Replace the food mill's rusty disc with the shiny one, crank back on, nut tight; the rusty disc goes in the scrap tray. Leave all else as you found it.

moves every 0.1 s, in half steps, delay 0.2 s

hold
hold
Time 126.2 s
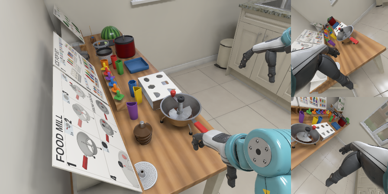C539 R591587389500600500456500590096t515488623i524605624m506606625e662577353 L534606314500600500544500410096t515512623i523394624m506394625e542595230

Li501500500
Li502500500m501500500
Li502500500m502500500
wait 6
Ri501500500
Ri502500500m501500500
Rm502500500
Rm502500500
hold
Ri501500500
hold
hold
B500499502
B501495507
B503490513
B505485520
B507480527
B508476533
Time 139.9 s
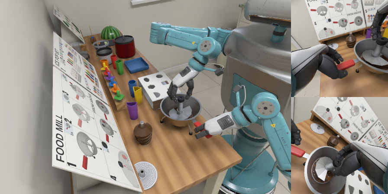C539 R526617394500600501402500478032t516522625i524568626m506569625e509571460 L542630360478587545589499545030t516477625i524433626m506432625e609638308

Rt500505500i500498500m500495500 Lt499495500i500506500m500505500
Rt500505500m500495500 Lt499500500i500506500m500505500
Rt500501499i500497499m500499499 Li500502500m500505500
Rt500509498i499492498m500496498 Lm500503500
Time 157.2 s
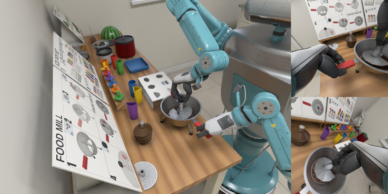C539 R526617394500600500420500560022t515527624i524565625m506564625e528535441 L542630360478587545589499545018t515473624i525440626m506439625e609639308

R500500500500392500500t501513497i499492498m500494498e478512597
R500498500500392500500t501514497
R500498500500394500500e478538618
R500500500500394500500t501513497
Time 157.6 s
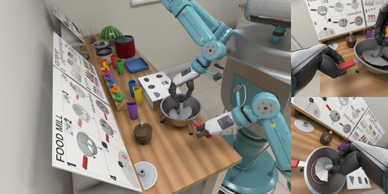C539 R526617394500600500401500486022t515528624i524565625m507564625e524538461 L542630360478587545589499545018t515473624i525440626m506440625e609639308

R500500500500396500500e492554610
R502500501501400498500
R502500501501408498500
R500500500498414499500
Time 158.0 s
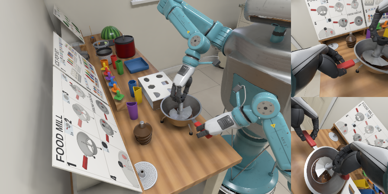C539 R526617394499600500438500422022t515528624i524565626m507564625e522548483 L542630360478587545589499545018t515473624i525440626m506440625e609639308

R500500500498418499500
R500500500500420500500
R502500501500420500500
R502500501500416500500
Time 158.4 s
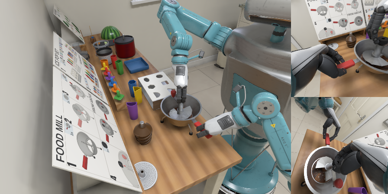C539 R526617394500600500494500400022t515528624i524565626m507564625e520557489 L542630360478587545589499545018t515473624i525440626m506439625e609639308

R502500501500406500500
R502500501500398500500e468532443
R502500501500394500500
R502500501500392500500e474516413
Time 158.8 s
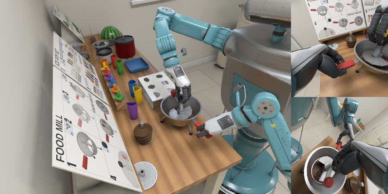C539 R526617394500600500555500416022t515528624i524565626m507564625e514566482 L542630360478587545589499545018t515473624i525440626m506439625e608639308

R500500500500392500500
R500500500500392500500e487508405
R500500500499392502500 Lt503475492i496514495m499509496
R500500500499392502500e501500408
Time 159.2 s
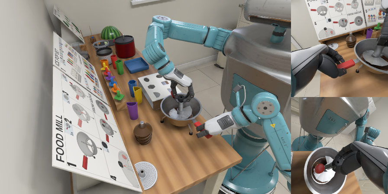C539 R526617394501600500598499478022t515528624i524564626m507564625e510569463 L542630360478587545589499545018t515473624i525440626m506439625e608639308

R499500502501392503500
R500500500501392503500e517470423
R500500500501392503500e528440433
R500498500501410503500e532430450
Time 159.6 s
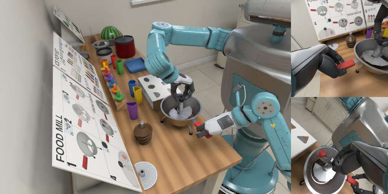C539 R526617394501600499584500554022t515528624i524564626m507564625e511568445 L542630360478587545589499545019t515473624i524440626m506439625e608639308

R499498502502450501500
R499500502500484500500
hold
hold
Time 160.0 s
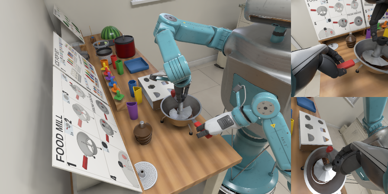C539 R526617394501600500547499588022t515527625i524564626m507564625e515559439 L542630360478587545589499545018t515473624i524440626m506439625e608639308

Rt501508498i499495499m500496499
R500500500500504500500t500501500i500499500m500499500
R500500500500514500500t500499500i500501500m500501500
R498500499500526500500t500499500i500502500m500502500e498498510
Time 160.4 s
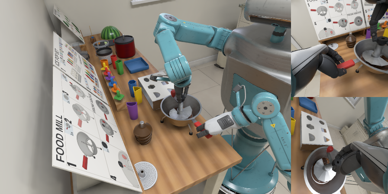C539 R526617394500600500547500588023t515526625i524564626m507564626e515559439 L542630360478587545589499545018t515473624i524440626m506439625e608639308

R498500499500548500500t500498500i500502500m500502500
R500500500500568500500t500498500i500503500m500503500e493498536
R500500500500588500500t500494500i500507500m500507500
R500500500500604500500t500496500e491492567
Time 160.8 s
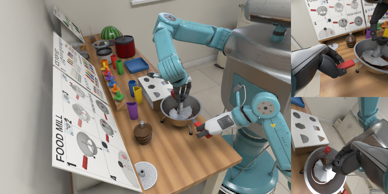C539 R526617394500600500573500568028t515524625i524567626m507567626e514559443 L542630360478587545589499545018t515473624i524440626m506439625e609639308

R499500502500610500500m500504500e490504586
R500498500498612499500i500501500
R500500500498612499500
R500500500498612499500e514492602
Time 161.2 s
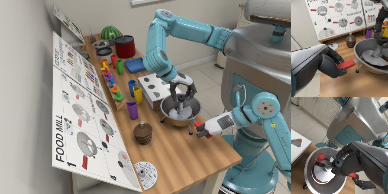C539 R526617394500600500600500497038t515520625i524573626m507573626e512560459 L542630360478587545589499545018t515473624i524440626m506439625e608639308

R500500500498612499500
R500500500500612500500e527490592
R502500501500608500500
R502500501497602501500e544448553
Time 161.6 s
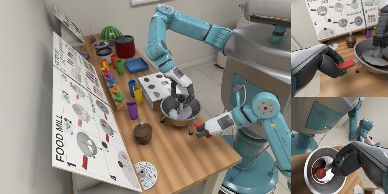C539 R526617394500600501566501425038t515520625i524573626m507573626e516558479 L542630360478587545589499545018t515473624i524440626m506439625e608639308

R502498501497588501500
R502498501498572499500
R500500500500564500500e540434492
R500500500500562500500e534444485
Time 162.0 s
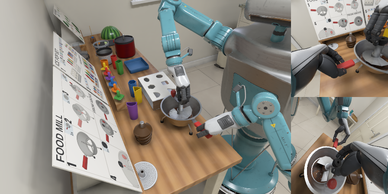C539 R526617394500600500508500400038t515520625i524573626m507573626e525546486 L542630360478587545589499545018t515473624i524440626m506439625e609638308

R502500501500562500500e521466484
R502500501500564500500e503490486
R499500497500564500500e486508482
R499498497500576500500e472516466
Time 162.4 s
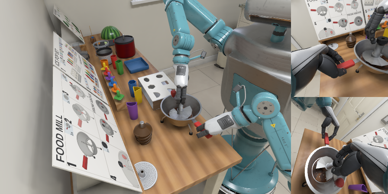C539 R526617395500600501464500407038t515520625i524573626m507573626e529538483 L542630360478587545589499545018t515473624i524440626m506439625e608639308

R498498499500596500500e463518439
R498500499497608501500e467512408
R501500498499612502500
R501500498500612500500
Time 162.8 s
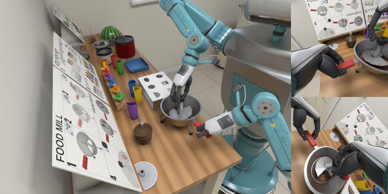C539 R526617394500600500415500448038t515520625i524573626m507573626e523541471 L542630360478587545589499545018t515473624i524440626m506439625e609639308

R501500498500614500500
R500502500500614500500e524484393
R502502501502612501500
R502500501503612499500
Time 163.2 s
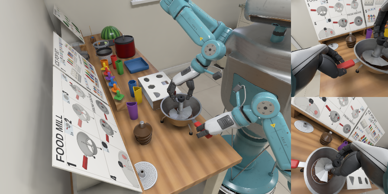C539 R526617394500600499404500526038t515520625i524573626m507573626e525537448 L542630360478587545589499545018t515473624i524440626m506439625e608639308

R500500500501612498500e517504438
R500500500500584500500
R501500498501540503500
hold
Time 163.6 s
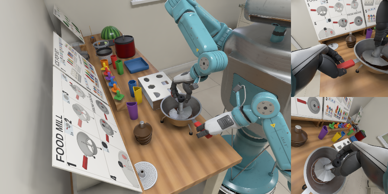C539 R526616394500600500447500585038t515520625i524573626m507573626e529537435 L542630360478587545589499545019t515473624i524440626m506439625e609638308

hold
R500500500498498499500t500505500i500495500m500496500 Lt502476492i498515494
R500500500498496499500t500507500i500493500m500494500
Ri500493500m500494500
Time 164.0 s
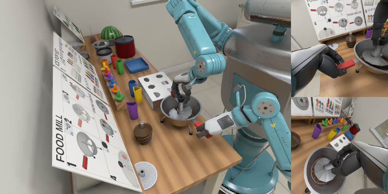C539 R526617394500600500451500587036t515521625i524572626m507572626e529538435 L542630360478587545589499545018t515473624i524440626m506439625e609639308

R500500500500496500500t500506500i500493500m500494500
Rt500501500i500493500m500494500
R500500500500494500500i499498499m500497499
R500500500500478500500t501507498i499496498
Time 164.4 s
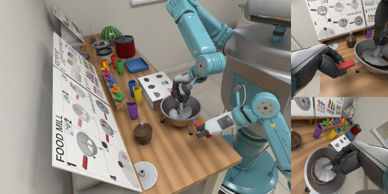C539 R526617394500600500449500586024t515526625i525565627m507565626e529537435 L542630360478587545589499545018t515473624i525440626m506439625e609639308

R500500500500458500500t501513497i499494498m499496498e503490514
R500500500500430500500t501516496i499492498m499494498
R500500500500406500500
R500500500501396498500i498492498m500494498
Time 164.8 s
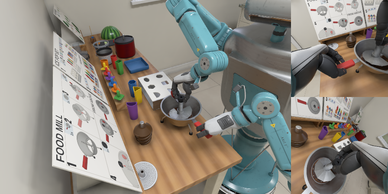C539 R526617394500600500426500567022t516527625i524564626m506564625e529536439 L542630360478587545589499545018t515473624i525440626m506439625e609638308

R500498500501394498500e484502582
R500498500500394500500t500514496
R500500500500392500500e477524609
R500500500500392500500
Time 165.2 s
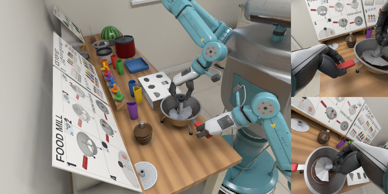C539 R526617394500600501400500496022t516528625i524564626m506564625e525536455 L542630360478587545589499545018t515473624i525440626m506439625e608639308

R502500501500394500500e484550620
R500500500501398498500
R500500500501400498500e498552595
R499500502498406499500
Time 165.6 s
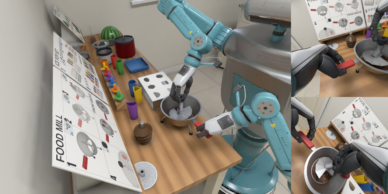C539 R526617394500600501431501428021t515528624i524564626m506564625e521546478 L542630360478587545589499545018t515473624i525440626m506439625e608639308

R502500501498412499500
R500500500500416500500e487552527
R500500500500416500500e476570508
R500500500500414500500e467584492 Le500500500
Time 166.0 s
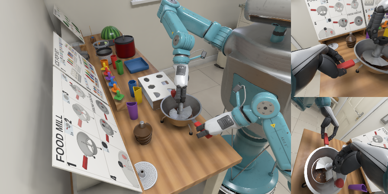C539 R526616394500600500488500401021t515528624i524564626m506565626e521556489 L542630360478587545589499545018t515473624i525440626m506439625e609639308

R500500500500406500500e465580469
R500500500500398500500
R500500500500392500500
R500500500500392500500e472520416
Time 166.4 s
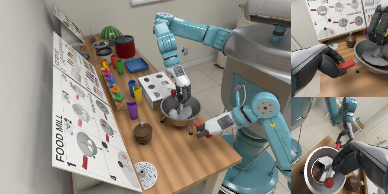C539 R526616394500600500552500415021t515528624i524564626m506565626e514572484 L542630360478587545589499545018t515473624i525440626m506439625e609638308

R500500500500392500500
R500500500499392502500e484502402
R500500500499392502500
R502500501501392503500e499486401
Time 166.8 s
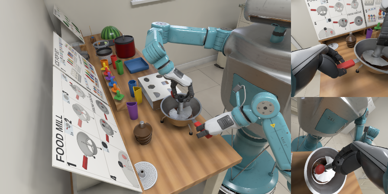C539 R526616394501600499597499477021t515528624i524564626m506564626e509575466 L542630360478587545589499545018t515473624i525440626m506439625e608639308

R500500500501392503500
R500500500501392503500e513468417
R500500500501392503500e523438429
R500498500501394503500t500514496e533416438
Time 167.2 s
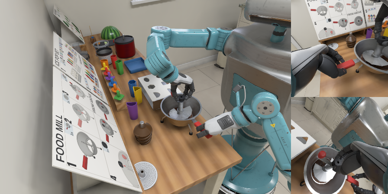C539 R526616394501600499585499552022t515528624i524564626m506564625e510572447 L542630360478587545589499545018t515473624i525440626m506439625e608639308

R500496500501424503500e528434461
R500496500499464502500
R497494501
R497492501
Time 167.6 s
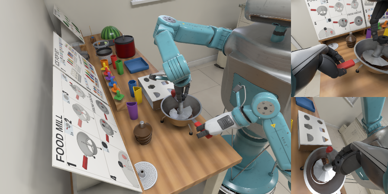C539 R526616394501600500546499589021t514528624i524564626m506564626e514561439 L542630360478587545589499545018t515473624i525440626m506439625e608639308

R500492500
Lt503475492i496516494m500508497
hold
hold
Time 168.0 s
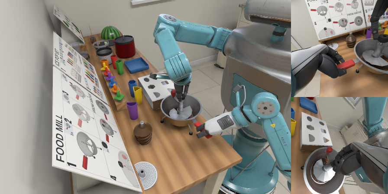C539 R526614394501600500546500589021t514528624i524564626m506565626e515560439 L542630360478587545589499545018t515473624i524440626m506439625e608639308

R496480500500514500500 Lt502484496i498511497m500506498
R491462501500528500500e505478510 Lt500496499i500503499m500501499
R475466503500546500500e501482520 L500500500501498498500t500501500i500499500m500499500
R462482505500562500500e494496526 Lt500501500m500499500
R452496507500570500500e490506532 L500500500501498498500t500502500i500499500m500498500
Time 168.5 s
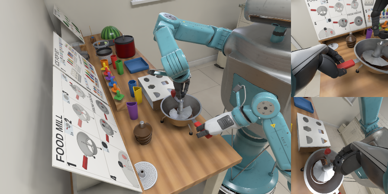C539 R525610394500600500558500582021t513528624i524564626m506565626e515557441 L542630360478587545589499545020t515474625i525439626m506438625e608639308

R450502507500572500500e489510534 L501496498500498500500t500502500i500498500m500498500
R450502507500570500500e490510537 L507474488t500506500i500491499m500493500e491482484
R451502505500570500500e492508538 L513448477t500510500i499486499m500488500e482450459
R453502505500572500500e493506540 L513416477494506500500t500507500m500489500e459408439
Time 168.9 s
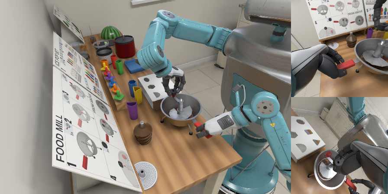C539 R515609395500600500590500543021t513528624i524564626m506565626e513559449 L542629360478587545588498547025t515476625i524437626m506436626e607637307

R452504507500572500500e496506544 L505400491485510499500t501502500e433374444
R450504509499570502500e498504544 L480420542474514494500e398352482
R450504507499570502500e495512547 L456454592466518489500e377344530
R453508505500572500500t502514496i499491497e495522552 L441474621460518487500e378338567
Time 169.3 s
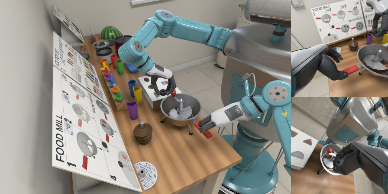C539 R505609397500600500600500492021t513528624i524564626m506565626e512560457 L544612357480590539590501543045t515484625i524424625m507424626e594613298

R455516506500572500500e496530556 L439482625460518487500e400338592
R461528506499570502500 L440490623463518486500e425348611
R466542504499570502500 L444498613467518485500e450364618
R475570503500570500500 L461516579478512491500e473416586
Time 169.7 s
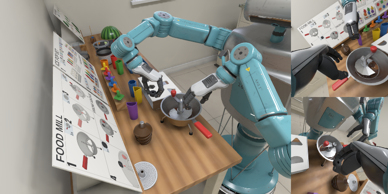C539 R495612398500600500583500444021t513528624i524563626m506564626e511565468 L533607380493599514595502530045t515483625i524423625m507424626e572580316

R485598501498570499500t503514497i499492498 L478532541489508496500e490464543
R494618500499568502500 L490528515e498492512
R500620500499562502500 L498512506e500494504
R504596501497546501500 L501502503e501500498
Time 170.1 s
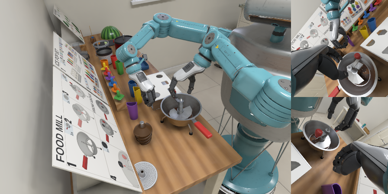C539 R490628398500600500544500410021t514528624i525563626m506564626e512570479 L526611393501600499597499523045t515483625i524423625m507424626e568568329

R504568501497530501500
R502546501500516500500
R503530499
R501516498
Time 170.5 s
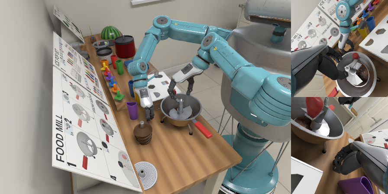C539 R490646398500600500515500401021t514528624i525564626m506564626e513574482 L526612394500600500597500523045t515483625i524423625m507424626e568568328

R500506500
hold
hold
Rt501507499i499496499m500497499 L501518503t500493500i500505500m500506500e502492501
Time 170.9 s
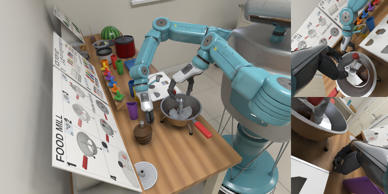C539 R490649398500600500514500401021t514528624i525564626m506564626e512575482 L526612394500600500597500522045t515483625i524423625m507424626e568568328

R500500500500498500500t500501500i500499500m500499500 L503534503e502492501
R500500500500496500500t500499500i500501500m500501500 L503536503t500493500i500505500m500506500e500500500
Rt500499500i500502500m500502500 L502532501t500495500i500505500m500506500e498508499
R500500500500496500500t500499500i500503500m500503500 L500528500t500495500i500505500m500506500
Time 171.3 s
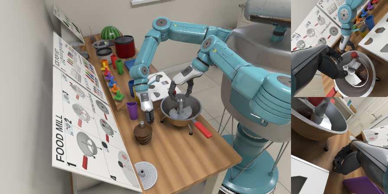C539 R490649398500600500515500401023t514526625i525564626m506565626e512575481 L526616394500600500597500522034t516477625i524428625m507429626e569567329

R500496500t500498500i500503500m500503500 L500524500t499495500i500505500m500506500
R500484500500500500500t501493500i499509500m500508500 L502514501t499495500i500505500m500506500
R500472500500504500500t501488499i499513499m500512499 Lt500495500i500505500m500506500
R500464500i499511499m500511499 L500500500t500495500i500505500m500501500
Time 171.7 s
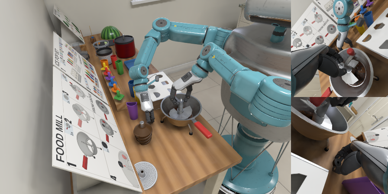C539 R490649398500600500517500401029t514524625i525568626m506568626e512575482 L526622395500600500597500522021t515471625i524434626m507436626e568570329

R500468500500504500500m500506500 Lt500499499i500505500
R500480500t500498500 Lt500497499i500501500m500503499
Lt501490497i500504498m500507497
Lt502482495i499506497m499510496
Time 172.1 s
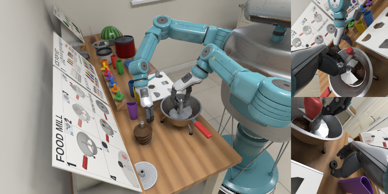C539 R490642398500600500514500401051t515514624i524580625m506580625e513572483 L526622395500600500597500522017t515470625i524438626m507437626e568570329

Lt502478493i498509497m499512495
R500494500 L500496500
R500470500 L500476500
R500440500e509468505 L500450500
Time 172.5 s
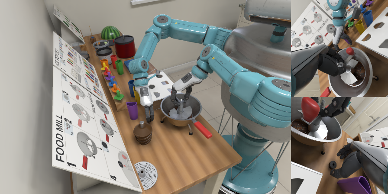C539 R490642398500600500514500401052t515513624i524580625m506580626e513572483 L526622395500600500597500522014t515467625i523439625m506438626e568570329

R500406500 L500428500e514444503
R503384499500502500500 L500418500e524418505
R514382497500518500500e510470506 L500414500e529416507
R531394497502536501500e532440523 L501414498e531424508
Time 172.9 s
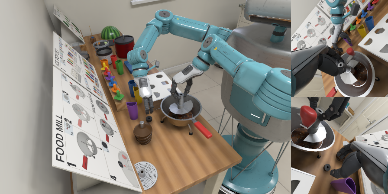C539 R490624398500600500514500401052t515513624i524580625m506580626e516564485 L526609395500600500597500522014t515467625i523439625m506438626e571559329

R544428498500552500500e537440527 L506420490e535434498
R554460493500564500500e531460525 L514428475e534448483
R559486492501568498500e517482517 L530454443
R559494492500570500500e507488503 L546480415
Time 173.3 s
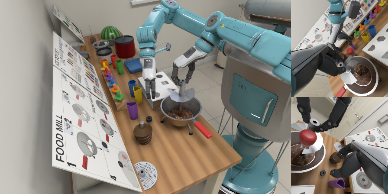C539 R499608398499600501479501402052t515513624i524580625m506580626e522554490 L528592392500600500597500522014t515467625i523439625m506438626e578545329

R559498491500570500500e498490484 L555498395
R557498490498572499500 L556502393500500500500
R557498492498572499500 L554504399
R559500492500570500500 L551502411
